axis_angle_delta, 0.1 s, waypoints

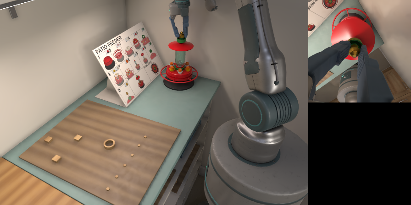R 469 -378 271, -9 -6 -99, -81 -58 11, 22. Base. Camera 64 645 694, 39 -69 -61, -88 -48 -1

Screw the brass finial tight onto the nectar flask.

position: -0.2 0.4 0.2; rotation: 0.00 0.00 -1.00 23.1; gripper: 1.3
base: 0.0 0.0 0.0
